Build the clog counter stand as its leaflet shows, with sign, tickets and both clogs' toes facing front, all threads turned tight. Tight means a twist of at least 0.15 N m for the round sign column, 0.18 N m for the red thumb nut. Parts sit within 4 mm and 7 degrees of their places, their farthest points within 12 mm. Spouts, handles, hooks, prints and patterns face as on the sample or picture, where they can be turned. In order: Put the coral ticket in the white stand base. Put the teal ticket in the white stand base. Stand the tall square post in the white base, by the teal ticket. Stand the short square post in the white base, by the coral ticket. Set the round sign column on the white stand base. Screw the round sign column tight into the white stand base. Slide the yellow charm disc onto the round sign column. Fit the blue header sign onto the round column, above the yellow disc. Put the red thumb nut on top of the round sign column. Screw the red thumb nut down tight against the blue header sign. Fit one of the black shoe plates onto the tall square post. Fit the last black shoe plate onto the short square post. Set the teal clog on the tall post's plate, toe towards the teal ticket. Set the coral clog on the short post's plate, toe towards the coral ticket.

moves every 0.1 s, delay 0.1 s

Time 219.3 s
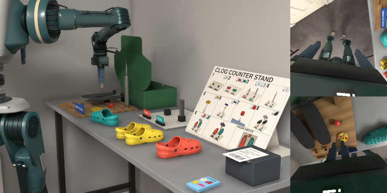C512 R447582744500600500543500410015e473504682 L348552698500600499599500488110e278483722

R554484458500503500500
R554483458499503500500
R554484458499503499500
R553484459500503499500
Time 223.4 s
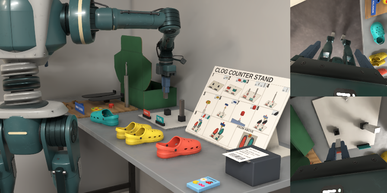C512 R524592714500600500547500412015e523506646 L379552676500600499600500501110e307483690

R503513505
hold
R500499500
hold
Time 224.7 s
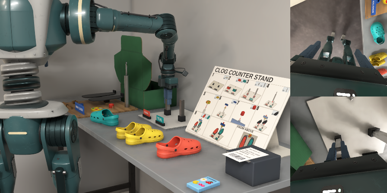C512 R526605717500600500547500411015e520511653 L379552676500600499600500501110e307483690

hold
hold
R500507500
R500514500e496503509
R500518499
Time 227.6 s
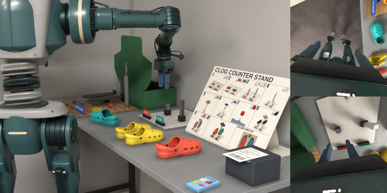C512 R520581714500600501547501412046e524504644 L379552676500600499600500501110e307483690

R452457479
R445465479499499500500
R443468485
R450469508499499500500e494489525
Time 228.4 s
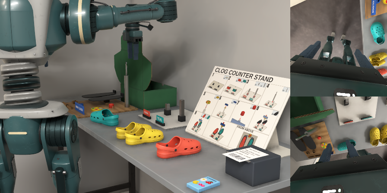C512 R484550721500600500549500413046e521496651 L379552676500600499600500501110e307483690

R481483562
R481499562
R485515557501499500500
R491527538
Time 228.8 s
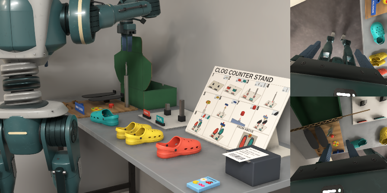C512 R476545747500600500550500413046e505491674 L379552676500600500600500501110e307483690

R497531518
R500522505
hold
hold
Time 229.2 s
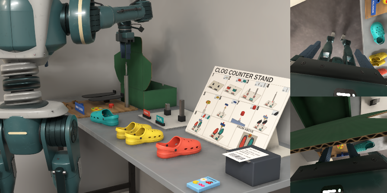C512 R474555754500600500551500414046e496496683 L379552676500600500600500501110e307483690

hold
R503509502
R504518503499500500500
R503528502
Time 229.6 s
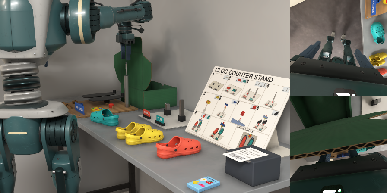C512 R475558755500600501551500414046e496497683 L379552676500600499600500501110e307483690

R501534501
R501537500e498513502
R500535500e497511501
R500530500
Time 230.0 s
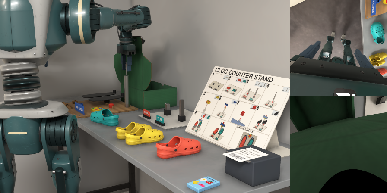C512 R475572755500600500551500414046e495502684 L379552676500600499600500501110e307483690

R500523500
R500512500
R500503500
hold
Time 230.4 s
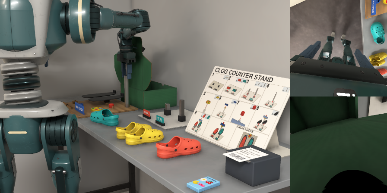C512 R475580755500600500551500414046e494506685 L379552676500600499600500501110e307483690

R500500500500500501460
R500500500500500501460
R500500500500500500460
R500500500500500500463
hold
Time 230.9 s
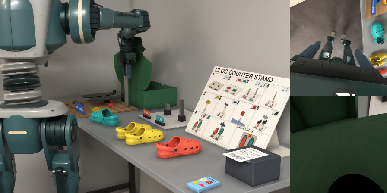C512 R475580755500600500551500414028e494507685 L379552676500600499600500501110e307483690

hold
hold
hold
R500486499
R500472495
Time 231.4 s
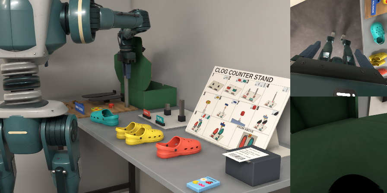C512 R475580755500600500551500414024e494507685 L379552676500600499600500501110e307483690

R500462480
R500462462
R501470447500499500500
R500482439
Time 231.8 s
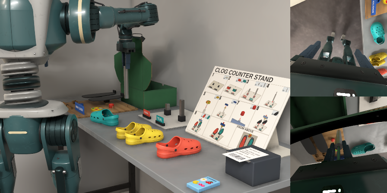C512 R475565744500600501551501414024e503500678 L379552676500600499600500501110e307483690

R500492435
R500496433
R501498433
R504499436
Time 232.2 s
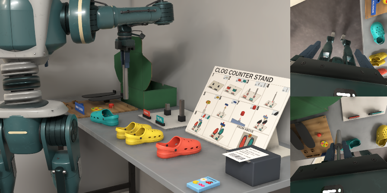C512 R476561717500600501552501414024e518498658 L379552676500600499600500501110e307483690

R520499448499499500500
R539499464
R554499487
R561499507500499500500
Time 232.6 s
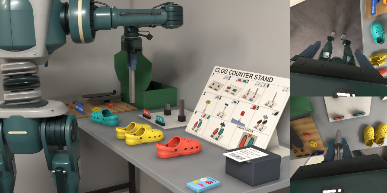C512 R488561698500600500552500415024e526501635 L379552676500600499600500501110e307483690

R563498516
R564498517
R564498517
R564499517500499499500
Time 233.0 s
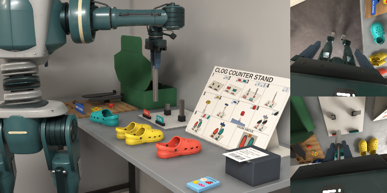C512 R515560704499600500553500415024e526502629 L379552676500600499600500501110e307483690

R564501518
R563504518e496496525 Le500500499
R560512517
R555518516501499499500
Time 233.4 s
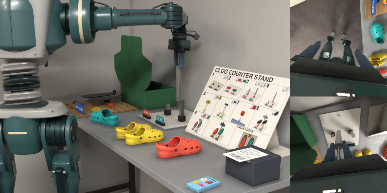C512 R542562711499600500554500416024e525501637 L379553676500600500600500501110e307482690

R542524511
R529522508
R515512505
hold
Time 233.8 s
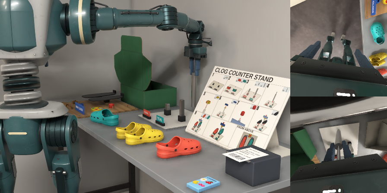C512 R557571715499600500555500416024e521503650 L379552676500600500600500501110e307482690

hold
hold
R499505500
R498509500499500500500
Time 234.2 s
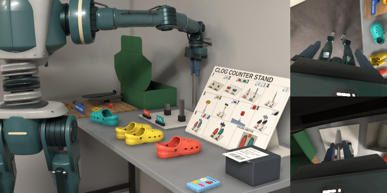C512 R558571716500600500555500416024e521503652 L379552676500600499600500501110e307483690

R498511499
R499510499
R499509500
R499507501
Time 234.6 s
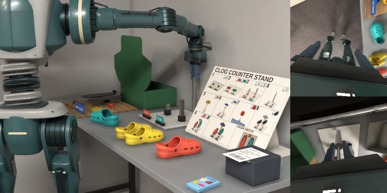C512 R557576715500600499555499416024e520505653 L379552676500600499600500501110e307483690

R500507500
R500506500
R500503500
hold
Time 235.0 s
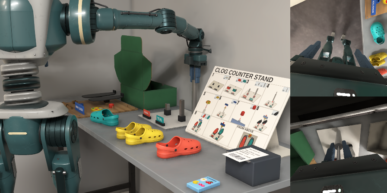C512 R557579715500600499555499416024e520506653 L379552676500600499600500501110e307483690

hold
hold
hold
R500500500500524500508
R500500500500549500500
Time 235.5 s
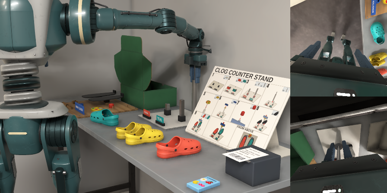C512 R557579716500600499552499414024e520506654 L379552676500600499600500501110e307483690

R499500500500559500500
R499500500499560500500
R499500500499561500500e499496502
R499500500500560500500
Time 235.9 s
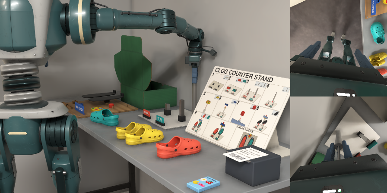C512 R557579715500600499468499405025e520506653 L379552676500600499600500501110e307483690

R499500500500560500500
R500500500500552500510
R500500501500511501507
R500500500500466500500
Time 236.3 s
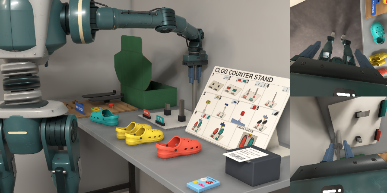C512 R557579715500600499412500453034e520505653 L379552676500600499600500501110e307482690

R500500500500444500500
R500500499500440500500
R500500500500439500500
R500500500501439500500
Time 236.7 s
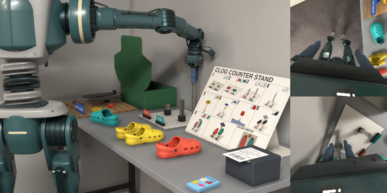C512 R557579715500600499471499404032e520506654 L379552676500600499600500501110e307482690

R500500500501439500500
R500500500500447500490e500499502
R500500500500489500500
R500500500500534500500
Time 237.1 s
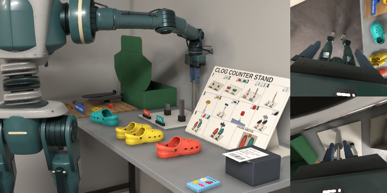C512 R557579715500600499547499412025e520506653 L379552676500600499600500501110e307482690

R500500500500557500500
R500500500499561500500
R500500500499561500500
R500500500500561500500e500496501
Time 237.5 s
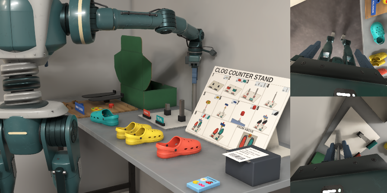C512 R557579715500600499469499405025e520506653 L379552676500600499600500501110e307482690

R500500500500561500500 Le501501500
R500500500499552500507
R500500500499511500500e499499502
R500500500500466500500
